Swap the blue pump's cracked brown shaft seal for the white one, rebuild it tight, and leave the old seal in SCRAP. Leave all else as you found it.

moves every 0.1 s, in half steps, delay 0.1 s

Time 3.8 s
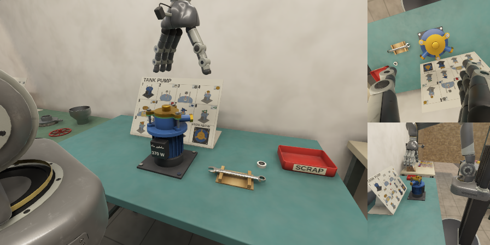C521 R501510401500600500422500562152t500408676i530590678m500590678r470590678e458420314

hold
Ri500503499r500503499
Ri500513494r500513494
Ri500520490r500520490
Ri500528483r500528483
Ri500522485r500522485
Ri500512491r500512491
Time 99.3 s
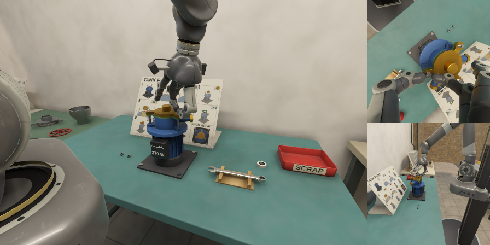C521 R498542383482597519474477594013t500481657i530612667m500517660r470613666e460419307

R500500500483592517500i500511491
R501500498483592517500i500507495
R501500498485594519500r500504497
R500500500485594519500i500502498
R500500500483592517500
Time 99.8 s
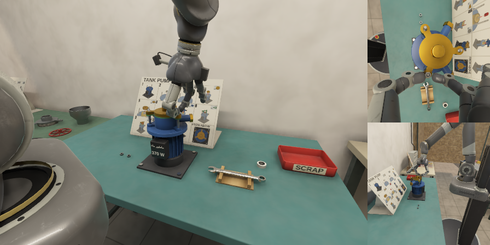C521 R498542383482597519561496579013t500481658i530624657m500517660r470624657e459419307

R500500500482592519500
R501500498482594519500
R501500498483594517500
R500500497483592517500
R498502499483592517500
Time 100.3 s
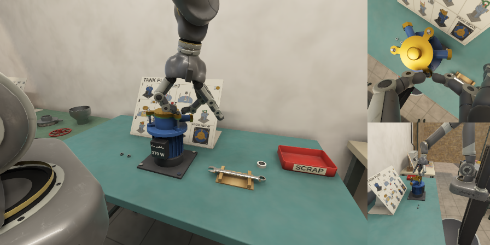C521 R498542383482597519598517507013t500481658i530624657m500517660r470625657e459419308

R500502500483594517500
R501500498483592517500
R498500499483590517500
R500500500483590517500
R500500500484590516500
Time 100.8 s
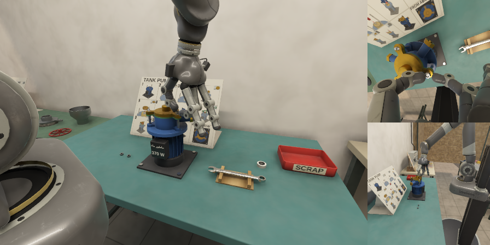C521 R498542382482597518555525420013t500481658i530624657m500517660r470625657e458419308

R500500500484586516500
R498500499489556512500
R500500500497520505500
hold
hold
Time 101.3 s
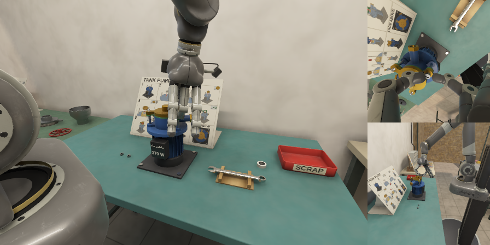C521 R498542382482597519514521403013t500481658i530624657m500517660r470625657e458419308

Rt500503500m500498500
Rt500505500m500495500
Rt500500499
R498500499501496498500t500499500m500495500
R500500497503478495500m500495500
R500500500509456491500t500501499m500499499
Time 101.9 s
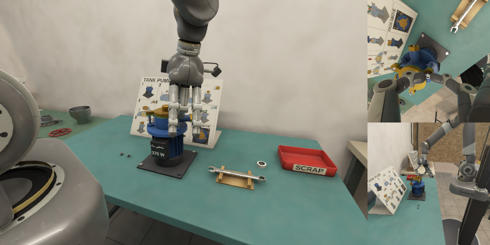C521 R498542382482597519518522404007t500482658i530624657m500512660r470624657e458419308

R500500503514434488500t500504498i500497503m500497497r500496503
R502500501516418484500i500495504m500496497r500494505
R502500501515410481500t500505498i500493506m500494497r500493506
R502500501515406481500t500505498i500492506m500493497r500492506
R503500500517406483500t500506498i500492506m500492496r500492506
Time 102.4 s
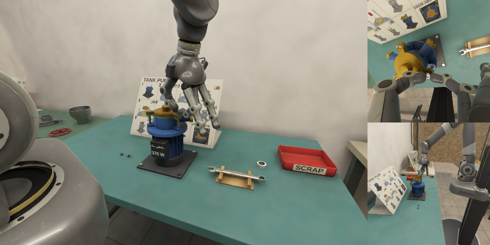C521 R498542383482597518585525453006t500483658i530618662m500512660r470617663e459419308

R503500500517408483500i500492506m500491495r500492506
R501500498518408481500t500506497i500492505r500492505
R501500498518406481500i500492505m500490493r500492505
R503500500517406483500i500492505r500492505
R503500500517406483500i500492505r500492505
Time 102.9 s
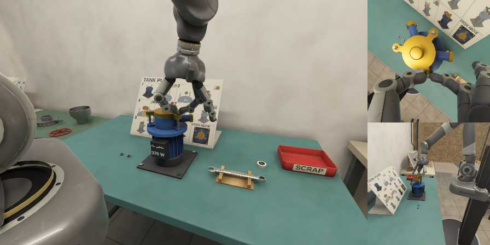C521 R498542383482597519593511534006t500483657i530607670m500513662r470606671e459419307

R503500500518408481500i500492504m500489492
R503500500518408481500i500492504r500497502
R503500500518408481500
R500502500518406481500
R500502500517406483500t500505498i500498501r500501499
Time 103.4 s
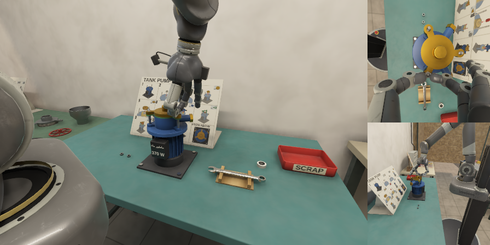C521 R498542383483597519521485597006t500483657i530596676m500512660r470600675e459419307

R498502499517408483500
R498502499517406483500
R498502499517406483500r500498501
R498502499517408483500
R500502497517410483500
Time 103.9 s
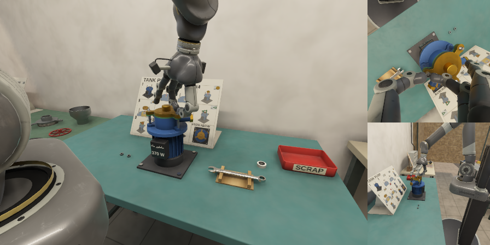C521 R498542383482597519441474577006t500483657i530595676m500513660r470600674e460419307

R500504497517412483500
R500504497511442488500
R501502498503480495500
hold
hold
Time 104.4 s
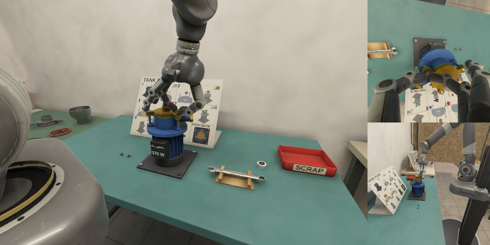C521 R497542383482597519409477533006t500483657i530595676m500513660r470598675e460419306

R501498498
R500494500
R500488500
R500484497
R500490497
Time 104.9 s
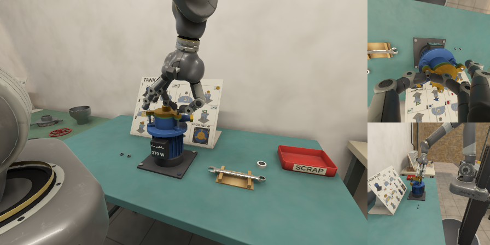C521 R497540383482597519409477534006t500483658i530595676m500512660r470598675e459418306

R500496500
hold
hold
R480482508499506502500
R457464516496514502500
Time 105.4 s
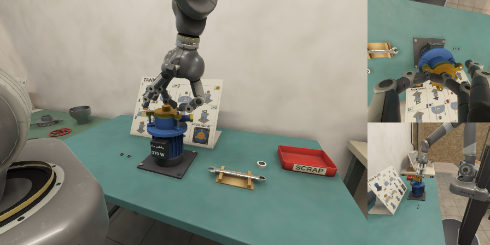C521 R496538384482597519410476536006t500483658i530595676m500512660r470598675e457418304

R427468527494526501500
R404486536493538500500
R399502537492544501500
R403510537493546503500
R414518532493546503500
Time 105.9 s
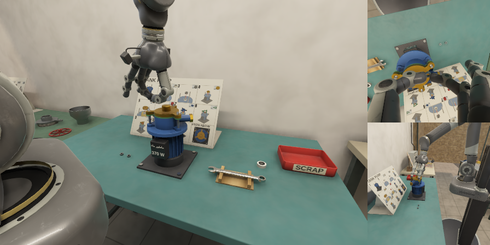C521 R474534392488598518425479563006t500483658i530595676m500512660r470598675e450417301

R422524528493544503500
R427528527496542502500
R433534526496542502500
R437538524497544500500
R440542524497544500500
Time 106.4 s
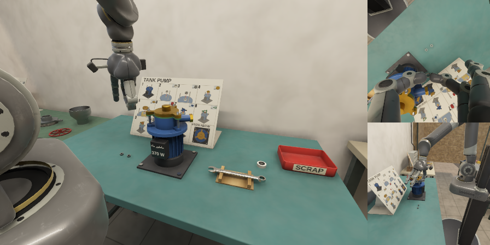C521 R453542400494599516459483590006t500483658i530595676m500512660r470598675e450418307

R443548519499542502500
R450556519499542502500e517514556
R453560518499542502500
R456570518500542500500
R459578513500544500500
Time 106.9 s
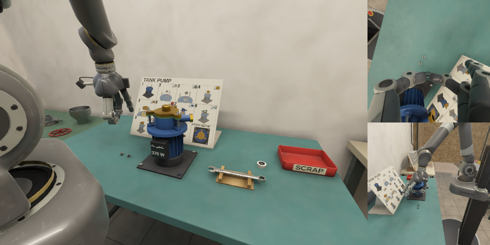C521 R437560406500599514503486599005t500483658i530595676m500512659r470598675e454423326

R468590511500544500500
R476602510503542500500
R484600506503536500500
R492584501503526500500
R500560500503514500500
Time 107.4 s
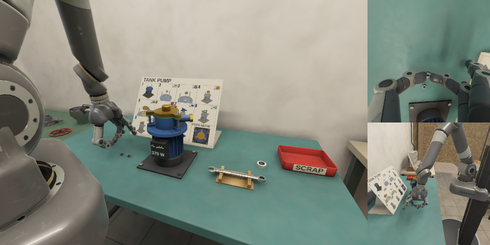C521 R431586408505599513537486592005t500483658i530595676m500512659r470598675e445434348

R503538500
R503520500
hold
hold
Rt500504498m500493496r500499500
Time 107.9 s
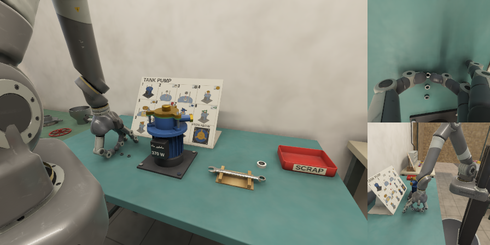C521 R431591408506599514539485591005t500483658i530595676m500512659r470598675e442437352

Rt500501499m500497499r500499500
Rt500499500m500501500r500501500
Rt500498500m500502500r500501500
Rt500496500m500504500
Rt500497500i500507497m500505500r500506497
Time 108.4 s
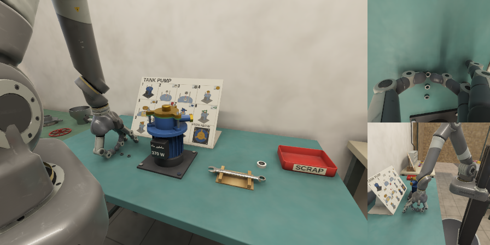C521 R431591408506599514539485591008t500482658i530595676m500513659r470599675e442437352

Ri500517491r500514492
Ri500519489r500514491
Ri500516489m500502501r500510493
Ri500513490r500512490
Ri500510492r500514489
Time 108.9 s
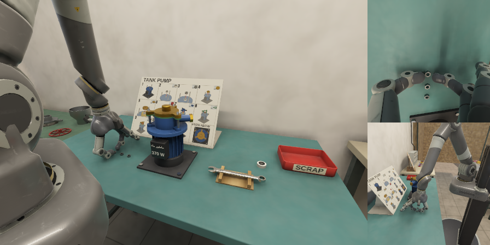C521 R431591408506599514539485591015t500479658i530615665m500518660r470611668e442437352

Ri500507494r500511491
Ri500504497r500508493
R500494500t500496500i500502498m500504500
R500468500t500490501m500511500r500505496
R503438500m500510500
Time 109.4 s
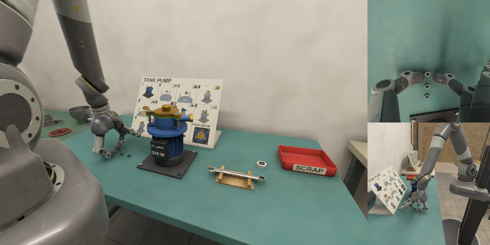C521 R431588408506599514539485591022t500476658i530622659m500522660r470622659e443435350

R511414495t500493500i500504496
R522404493i500505496r500501499
R535402492498492499500
R545406488494482498500i500504496
R551418487492466497500i500501499
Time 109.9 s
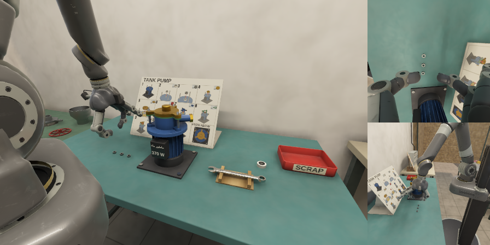C521 R439562406506599514533485593036t500469658i530624657m500529660r470625657e450424329

R554432489492452497500
R555442487491446496500
R555448487491442496500
R552454488491442496500
R555458487491442496500
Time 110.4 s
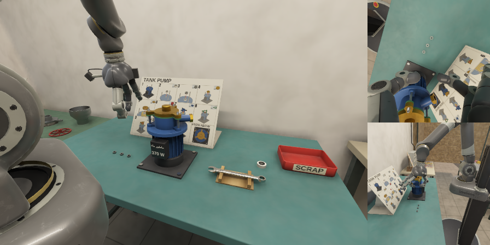C521 R453546402503600509481492598036t500469658i530625657m500529660r470625657e453420316

R555460487492440497500
R558462487492440497500
R562464485491440499500
R566466485493438500500
R570470483493438500500
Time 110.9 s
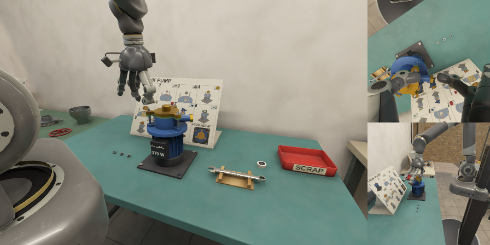C521 R470536398501600504429498570036t500469658i530625657m500529660r470625657e454418310

R580472480493442500500
R581482479493448500500
R559506485496464499500
R531522495498482499500
R511518498
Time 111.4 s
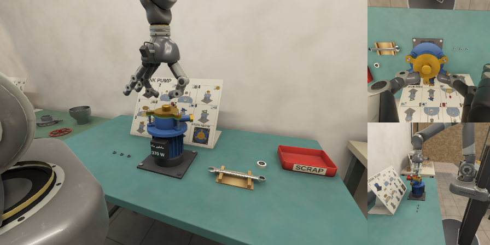C521 R487533394500600500407499537036t500469658i530625657m500529660r470625657e457419310

hold
R498500499500500500500
hold
hold
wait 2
R500504500
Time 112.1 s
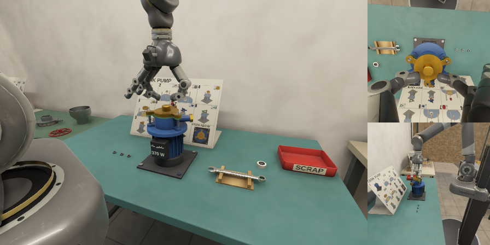C521 R487535394500600500407500536036t500469658i530625657m500529660r470625657e458419311

R501510498
R501524498
R500534500
R500530500
R500520500
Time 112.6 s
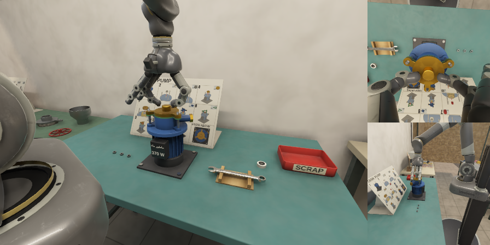C521 R487541394500600500407500536036t500469658i530625657m500529660r470625657e460420313

R500510500
hold
hold
hold
Rt500505500m500495500
hold
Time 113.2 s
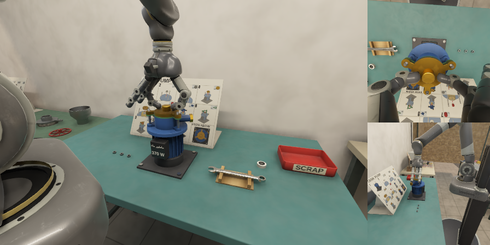C521 R487543394500600500407500536035t500470658i530625657m500528660r470625657e461420314

Rt500505500m500495500
Rt500503500m500495500
Rt500498500m500495500
Rt500500499m500496498
Rt500507496i500496504m500486493r500496504
Rt500514493i500493506m500478487r500493506
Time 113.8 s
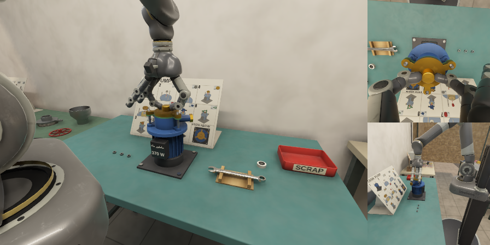C521 R487542394500600500407500536026t500472658i530625657m500522660r470625657e461420314

Rt500515492i500493506m500476485r500493506
Rt500517493i500492506m500475486r500492506
Rt500516493i500492506r500492506
Ri500492506r500492506
Ri500492505m500474485r500492505
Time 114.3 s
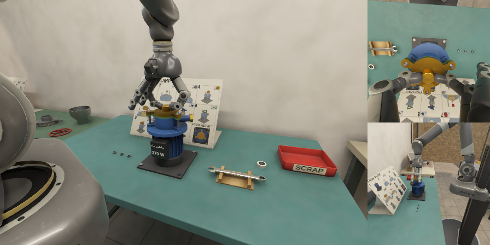C521 R487543394500600500407500536022t500475657i530614665m500521660r470614665e461420314

R500488500i500492505r500492505
R500470500
R498452499i500493504r500493504
R496440499
R478442500
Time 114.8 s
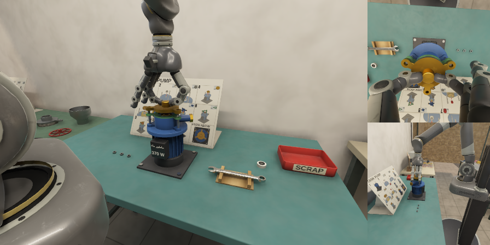C521 R487536393500600500407500536022t500475658i530602673m500521660r470603673e458419311

R448454498i500497501r500497502
R420476495
R405506492i500497501
R403530493500500503500i500496501r500500499
R406542495
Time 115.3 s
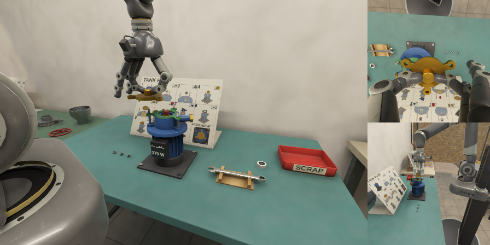C521 R471530392500600500407500536022t500475658i530598675m500521660r470599675e451418306

R409548495
R413554492500500503500r500496501
R414558494
R417562493
R420566493502500504500
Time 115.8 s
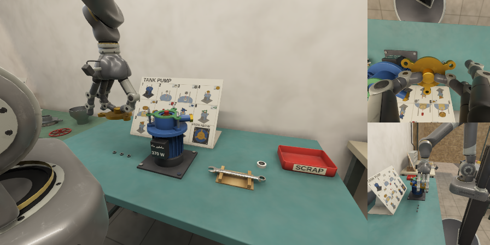C521 R445545391499600500407499536022t500475658i530594676m500521660r470596675e451418310

R423568495
R427572496
R430576495
R439580496502500504500
R449584496
